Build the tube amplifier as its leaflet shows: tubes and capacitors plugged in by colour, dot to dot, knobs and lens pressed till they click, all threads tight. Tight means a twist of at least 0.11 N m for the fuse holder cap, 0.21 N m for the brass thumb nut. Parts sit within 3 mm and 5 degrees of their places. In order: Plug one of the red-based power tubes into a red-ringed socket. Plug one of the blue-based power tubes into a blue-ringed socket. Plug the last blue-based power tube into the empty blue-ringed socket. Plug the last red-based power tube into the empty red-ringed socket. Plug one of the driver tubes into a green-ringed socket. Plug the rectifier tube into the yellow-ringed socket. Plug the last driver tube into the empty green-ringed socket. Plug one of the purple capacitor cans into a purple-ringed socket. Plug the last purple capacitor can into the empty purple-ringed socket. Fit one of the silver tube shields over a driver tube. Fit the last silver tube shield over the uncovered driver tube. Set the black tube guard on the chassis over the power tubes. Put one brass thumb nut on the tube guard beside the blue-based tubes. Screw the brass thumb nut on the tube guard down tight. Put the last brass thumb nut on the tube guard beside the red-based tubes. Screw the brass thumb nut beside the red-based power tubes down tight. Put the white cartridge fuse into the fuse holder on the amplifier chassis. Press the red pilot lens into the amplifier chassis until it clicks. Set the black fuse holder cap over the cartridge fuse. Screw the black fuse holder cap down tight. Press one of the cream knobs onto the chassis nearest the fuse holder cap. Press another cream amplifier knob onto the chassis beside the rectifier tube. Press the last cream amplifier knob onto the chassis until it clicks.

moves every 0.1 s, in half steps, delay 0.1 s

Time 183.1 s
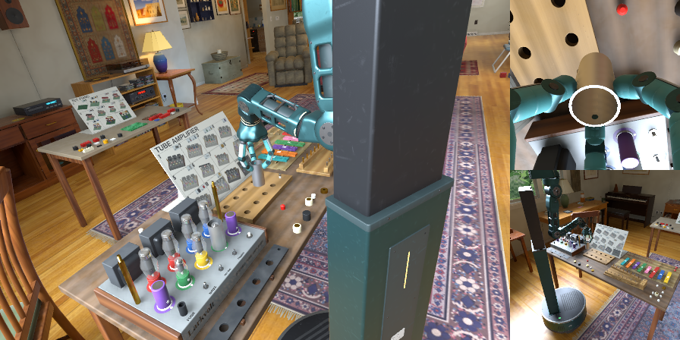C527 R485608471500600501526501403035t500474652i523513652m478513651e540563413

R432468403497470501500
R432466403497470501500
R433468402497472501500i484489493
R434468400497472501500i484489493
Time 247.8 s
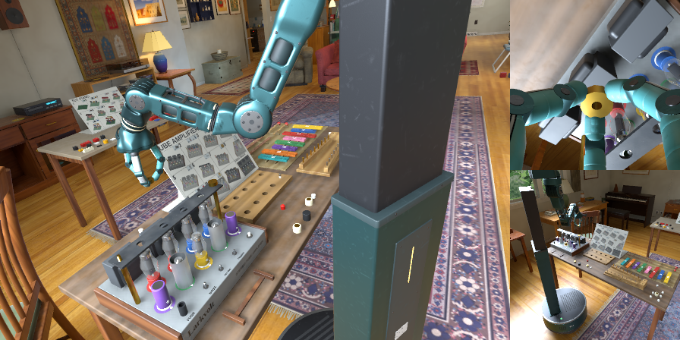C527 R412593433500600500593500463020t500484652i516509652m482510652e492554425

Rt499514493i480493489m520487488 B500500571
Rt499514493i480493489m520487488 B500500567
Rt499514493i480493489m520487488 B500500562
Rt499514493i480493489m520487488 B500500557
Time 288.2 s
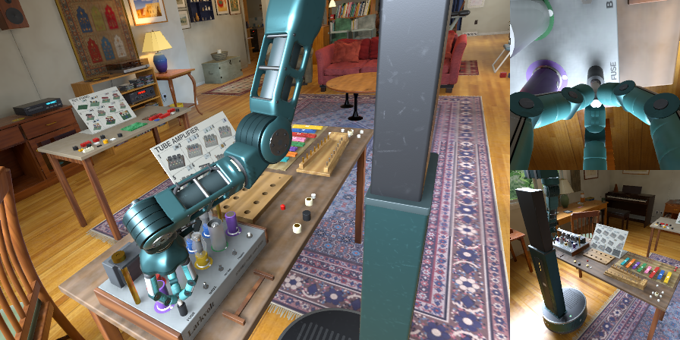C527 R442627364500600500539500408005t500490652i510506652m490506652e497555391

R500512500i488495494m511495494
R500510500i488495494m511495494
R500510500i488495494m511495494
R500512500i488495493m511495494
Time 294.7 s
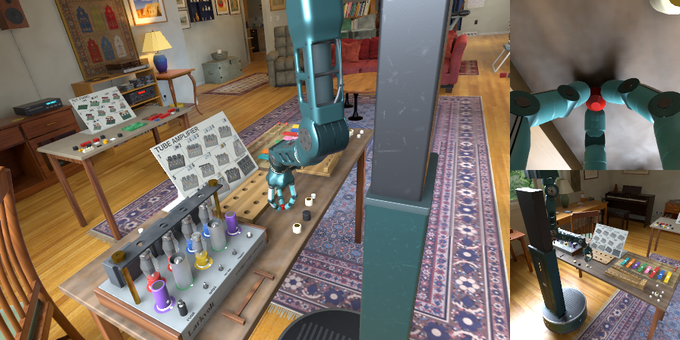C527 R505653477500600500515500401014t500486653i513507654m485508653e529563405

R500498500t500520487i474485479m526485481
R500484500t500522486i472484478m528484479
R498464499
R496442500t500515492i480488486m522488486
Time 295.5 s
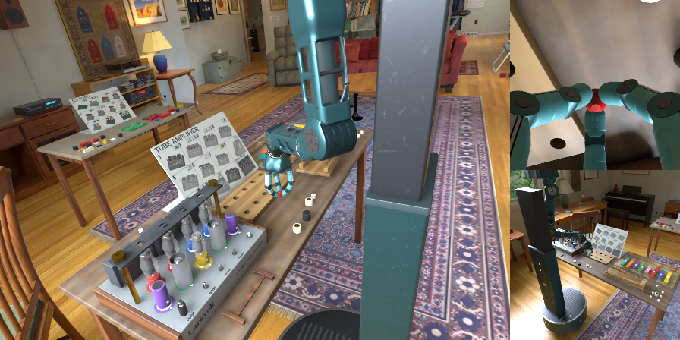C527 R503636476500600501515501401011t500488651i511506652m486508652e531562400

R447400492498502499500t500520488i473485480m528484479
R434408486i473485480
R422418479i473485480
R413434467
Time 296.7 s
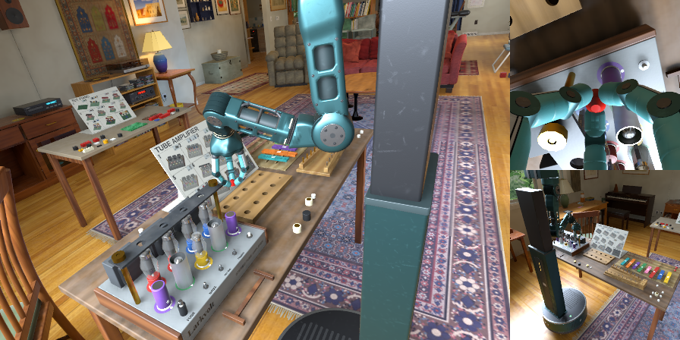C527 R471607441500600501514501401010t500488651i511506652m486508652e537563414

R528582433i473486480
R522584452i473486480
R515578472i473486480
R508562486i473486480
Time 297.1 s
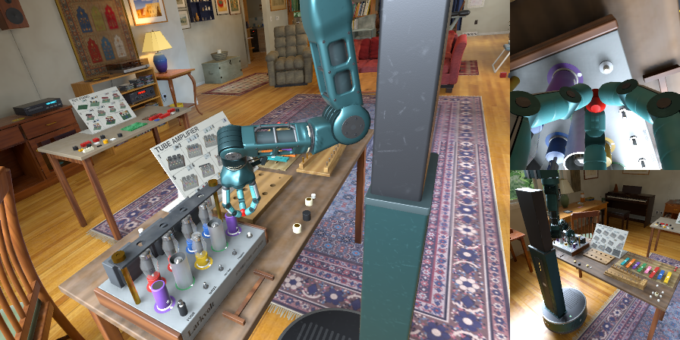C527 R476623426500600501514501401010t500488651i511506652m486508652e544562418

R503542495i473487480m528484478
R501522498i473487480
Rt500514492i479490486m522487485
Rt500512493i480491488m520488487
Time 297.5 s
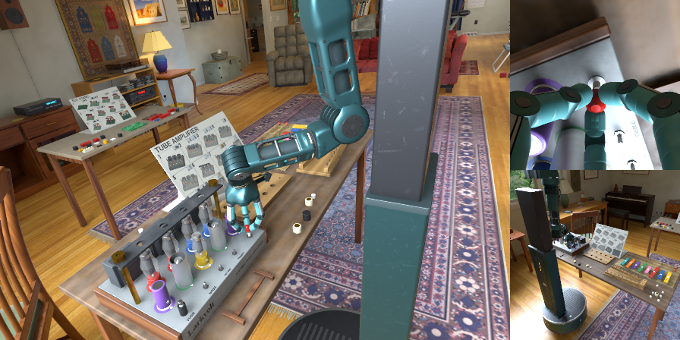C527 R478633424500600500514500401010t500488651i511506652m486508652e543562419

Ri480491488m521488486
Ri480491488
R502502501i480492488
R503504502i480492488
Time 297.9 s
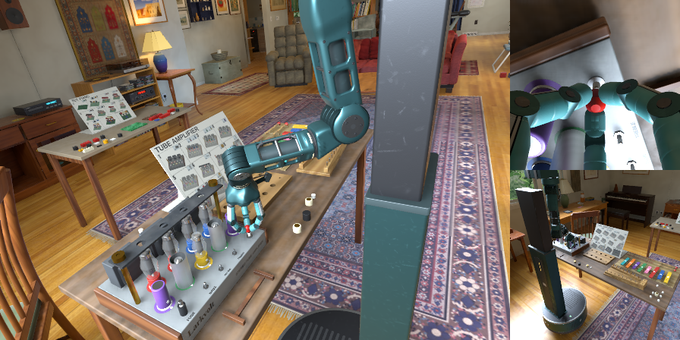C527 R478633424500600500514500401011t500488651i511506652m486508652e544562419

R503508502i480492488
R503510499i480492488
R501510498i480492488
R500510500i480492488
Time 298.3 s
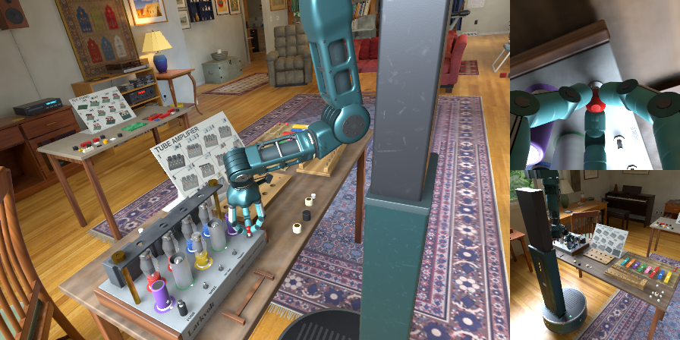C527 R478635425500600500514500401011t500488651i511506652m486508652e544562419

R499512502i480492488
R500512500i480492488
R500512500i480492488
R500512500t499513494i480492488
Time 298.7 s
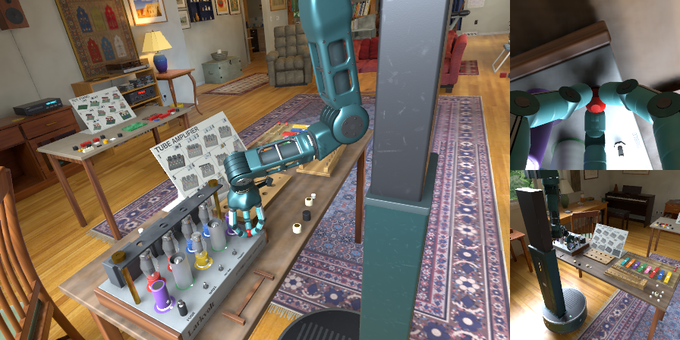C527 R478637425500600500514500401011t500488651i511506652m486508652e543562419

R500512500t499513493i479492487m522487485
R500516500t499515491i476490484m525486482
R500520500t499517490i474489482m527484480
R500522500t499518489i473488481m528484479
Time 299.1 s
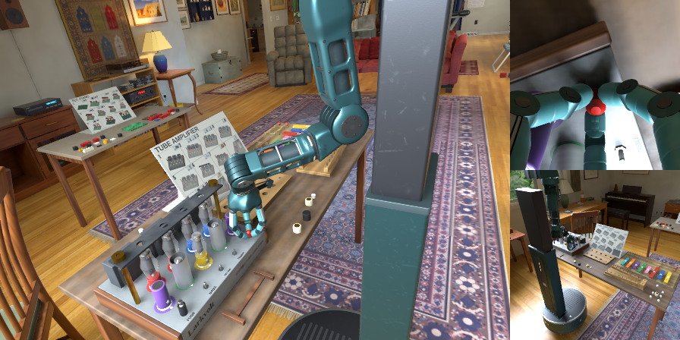C527 R478638425500600500514500401010t500489651i511506651m486508651e543562419

R497500501t500519489i474485481m526485482
hold
R497502501
hold
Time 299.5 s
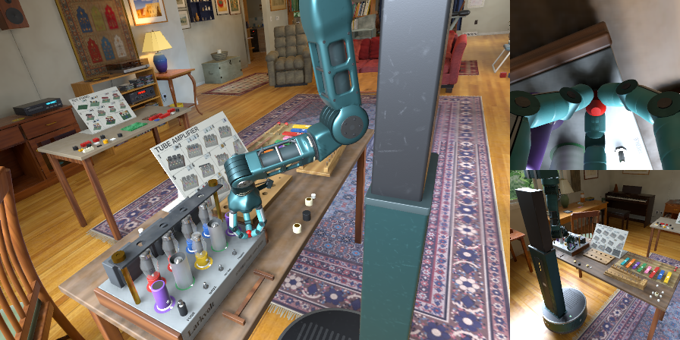C527 R478639425500600500514500401009t500489650i510506651m486508651e543562419

hold
hold
R500500500t500515491i479488485m522487486
Rt500506497i491495495m509495496
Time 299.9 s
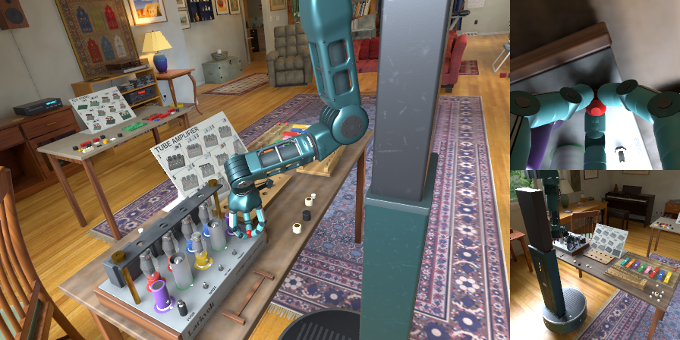C527 R478639425500600500514500401009t500489650i510506651m486508651e543562419

R500498500t500499500i500500501m500500501
R500494500t500499500i501500500m499500500
R500480500t500499500i501501500m499501500
R500462500t500499499i501501499m499501499
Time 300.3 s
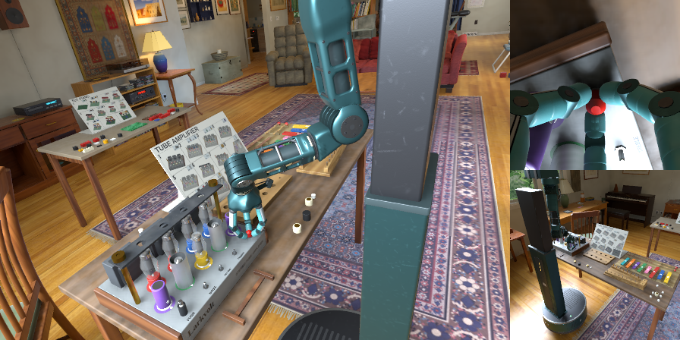C527 R478638425500600500514500401014t500487651i512507652m484509652e543562419

R500436500t500494499i505503499m497502499
R500418504500502500500t500487501i511506501m490506501
R499408530500508500500t500485502i512507501m489506501
R500412558501518498500i510506501m492504501
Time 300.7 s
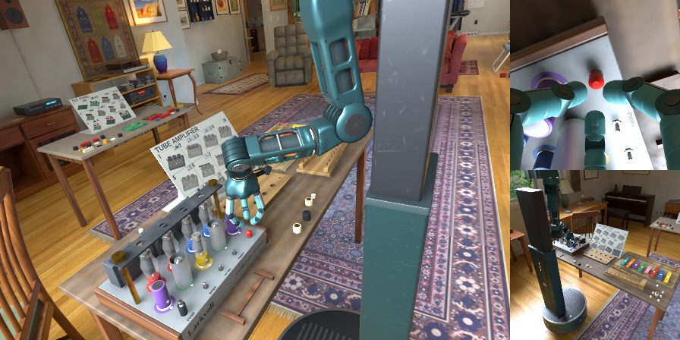C527 R478625425500600500513500401023t500481651i516509651m481511651e545561419

R505440589501536498500t500494501
R512472609501554498500
R521492608501568498500
R534500595501576498500
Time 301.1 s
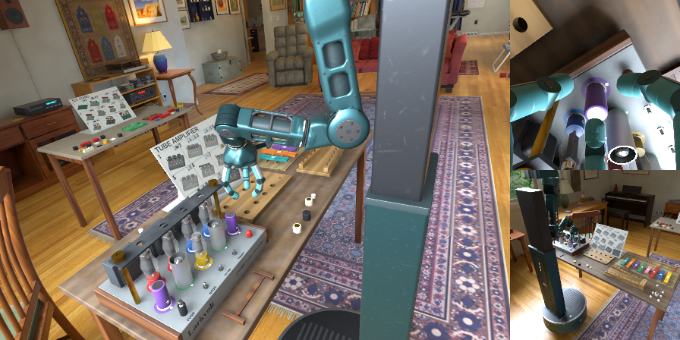C527 R479612442500600499488499401044t500470653i526515652m473515652e541562412

R544500578503580499500
R555500561504580500500
R570500542506580501500
R586502528507580504500
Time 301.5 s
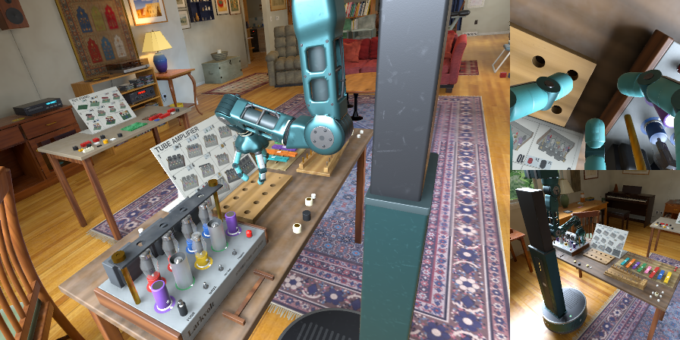C527 R488612459499600500436499423044t500470653i526515652m473515652e533563410

R604502509507576504500
R615506492505572503500
R610526480498564499500
R597552474490552494500
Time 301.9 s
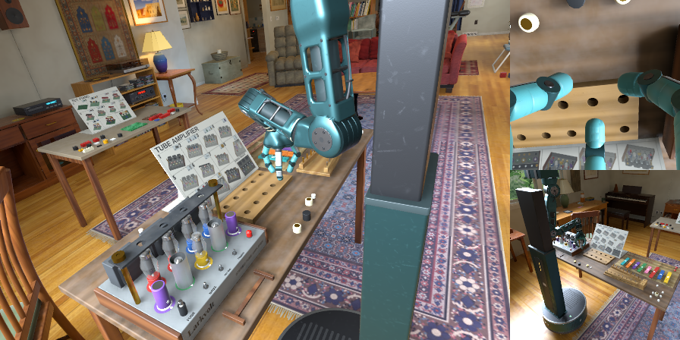C527 R509612462496600505405498469044t500470653i526515652m473515652e535562402

R563586480490532494500
R528608491496514495500
R511608497
R503592499
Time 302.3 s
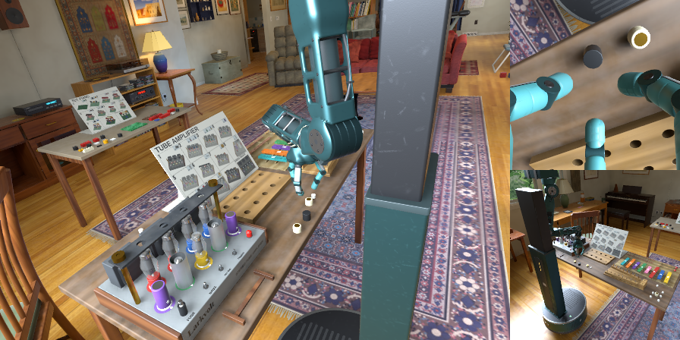C527 R523629458499600499400499494044t500470653i526515652m473515652e533562398

R501568498
R501546498
R500524500
hold
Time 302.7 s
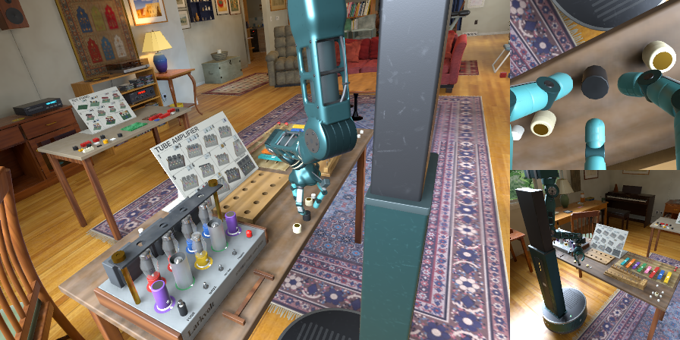C527 R524645458500600500400500495044t500470653i526515652m473515652e531562401

hold
hold
R501510498t500503500i498499500m502499500
R502518501t500505500i496498500m504498500
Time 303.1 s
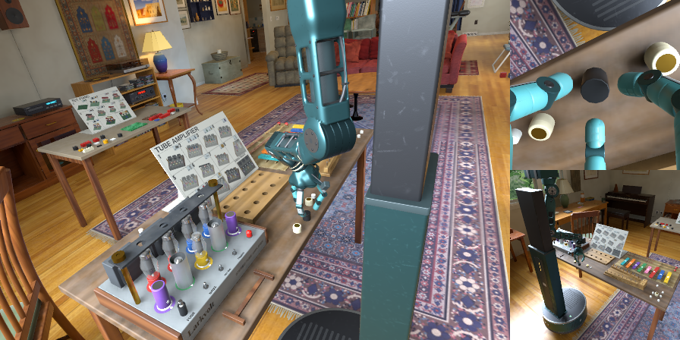C527 R524646458500600500400500495044t500470653i526515652m473515652e531563401

R501520503t500505500
R499516502t500505500i496498500m504498500
R500510500t500505500i496498500m504498500
R500504500t500505500i496498500m504498500
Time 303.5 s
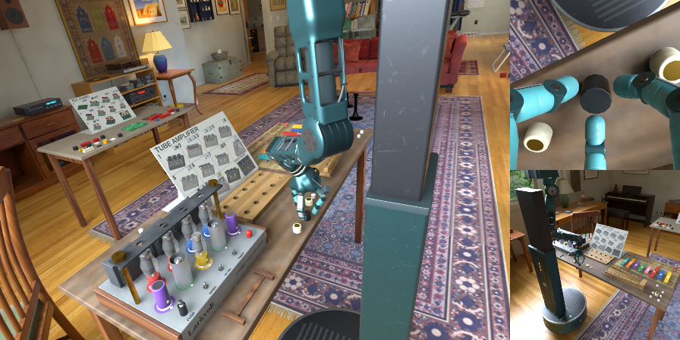C527 R524650458500600500400500495034t500476653i522513652m477513652e530563403

R500502500t500505500i496498500m504498500
Rt500505500i496498500m504498500
Rt500505500i496498500m504498500
Rt500503498i497498498m504498498
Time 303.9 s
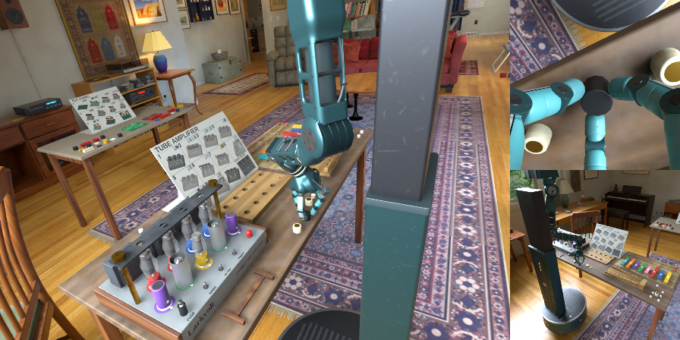C527 R524650458500600500400500495025t500481653i519511653m481511653e530563403

Rt500509495i489494494m511494494
R500498500t500514492i482489489m518490489
R500482500t500516492i480489489m520489489
R496468502500496500500
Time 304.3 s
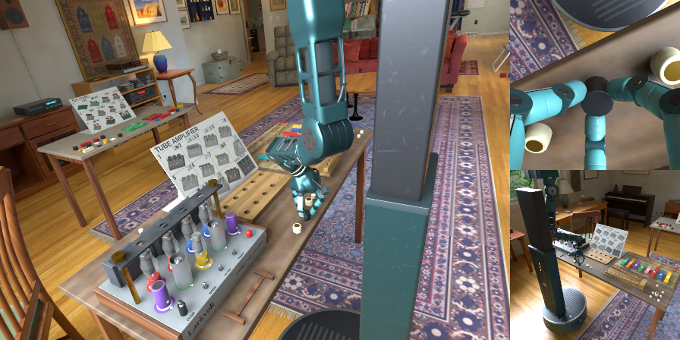C527 R524650458500600500400500495022t500483652i518510652m482510651e530563403

R476464516501482503500
R452466534500464504500t500514493
R428462546497446505500
R413458553497434505500
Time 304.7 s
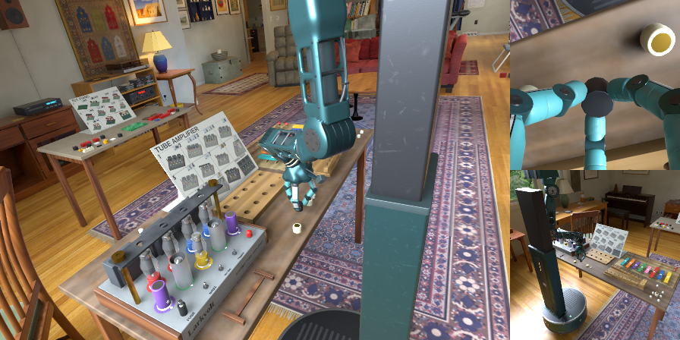C527 R517642463498600499403498476022t500483652i518510652m483510651e531563403

R404454548500430504500
R399450540501432503500
R397446527502436501500
R396444517503440499500
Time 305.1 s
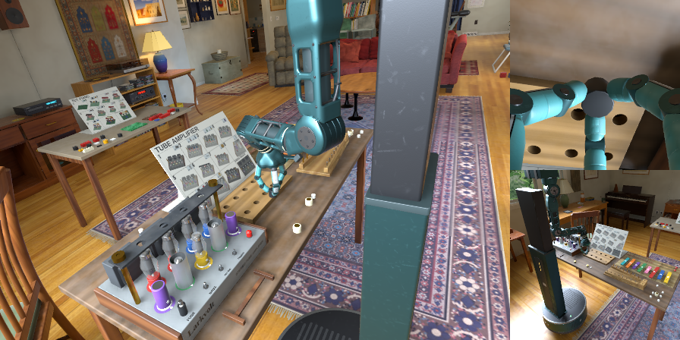C527 R496631472498600498427497431022t500483652i518510652m483510651e528564411

R396444506503444499500
R396444494503448499500
R399442482503454499500
R401442471503458499500
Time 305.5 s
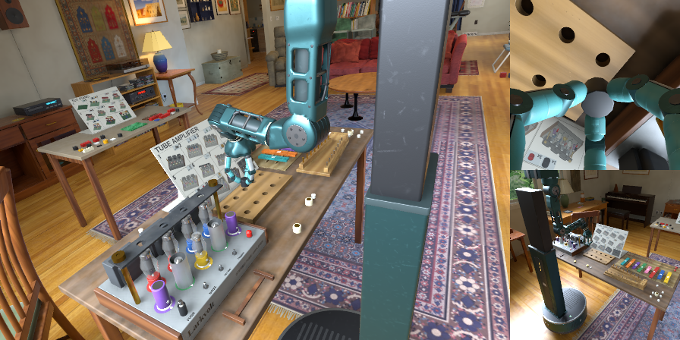C527 R473619472500600500461500408022t500483652i518510652m483510651e521564418

R405444460502460501500
R409446450500462500500
R413448439500464500500
R418448430499466502500
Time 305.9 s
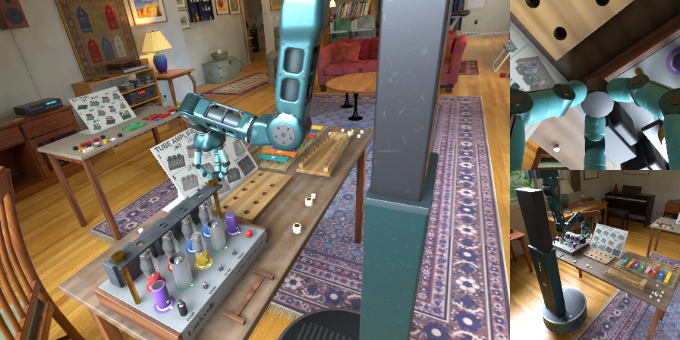C527 R453607463501600502490502401022t500483652i518510652m483510651e512563421

R429452420497466501500
R436456413497468501500
R443462405497468501500i480489489m519490490
R448466399497466501500i480489489m519490490
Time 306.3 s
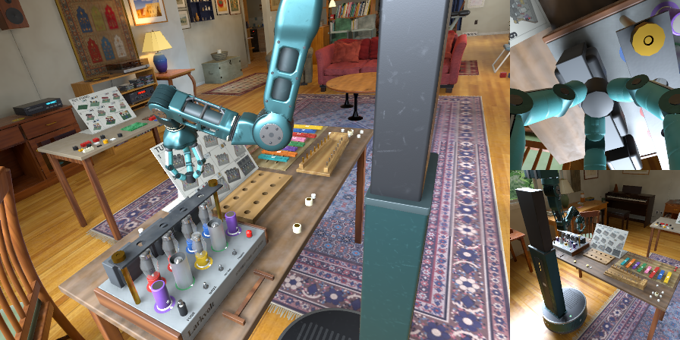C527 R437597445500600501515501401022t500483652i518510652m483510651e503561419

R458472395497466501500i480489489m519490490
R466478389497466501500i480489489m519491490
R475488385497468501500i480489489m519491490
R483496385497470501500i480489489m519491490
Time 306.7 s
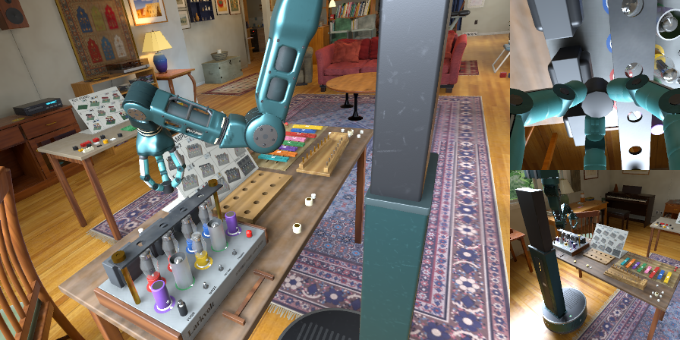C527 R429591422500600501540501408022t500483652i518510652m483510651e497559413

R493506384496472500500i480489489m519491490
R501516384497476498500i480489489m519491490
R509526387498480499500i480489489m520491490
R516536391497486501500i480489489m520491490
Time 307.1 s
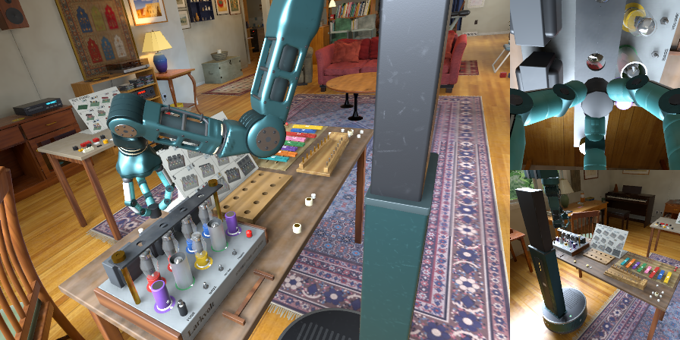C527 R428593396501600500557499418022t500483652i518510652m483510651e495558405

R525548396496492500500i480489489m520491490
R531558405497496498500i480489489m520491490
R538572418498502499500i480489489m520491490
R541580431500508500500i480489489m520491490
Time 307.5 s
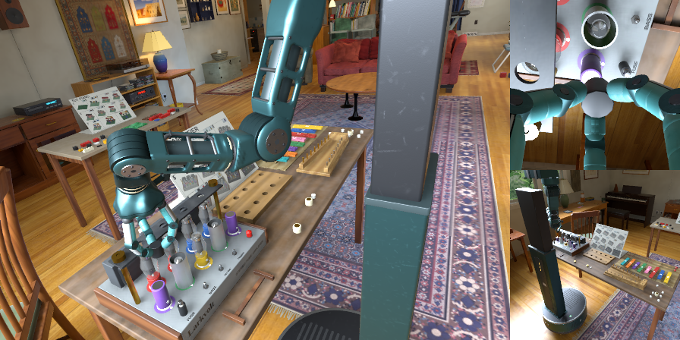C527 R434605374502600499561498421022t500483652i518510652m483510651e497558398

R541578450501512503500i480489489m520491490
R534570467502512504500i480489489m520491490
R519556483i480490489m520491490
R506540494i480490489m520491490
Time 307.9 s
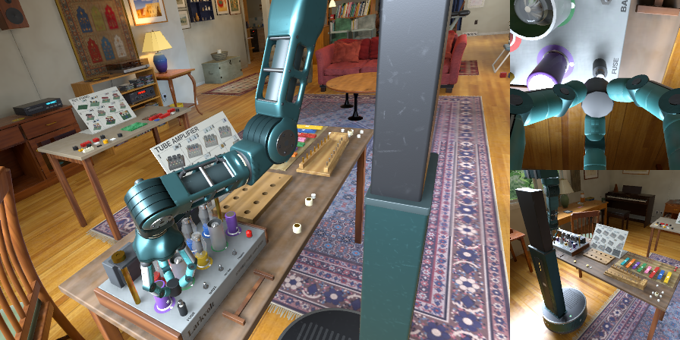C527 R441621365500600501555501416022t500483652i518510652m483510652e500557394

R500522500i480490489m520491490
Ri480490489m520491490
Ri480490489m520491490
Ri480490489m520491490
Ri480490489m520491490
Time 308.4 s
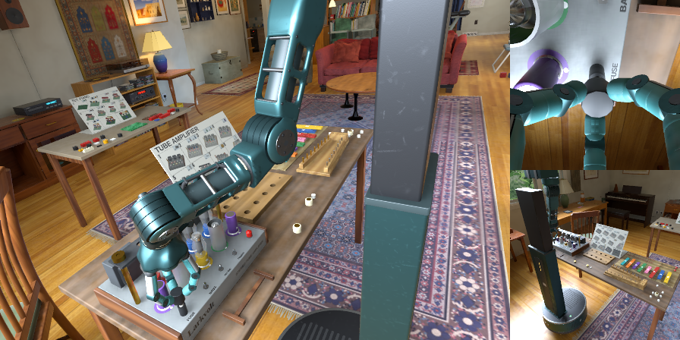C527 R442625364500600500555500416022t500483652i518510652m483510652e500557393

R501502503i480490489m520491489
R501504503i480490489m520491489
R499508502501500498500t500513494i480490489m520491489
R500510500i480490489m520492490
R500512500i479490489m520492490
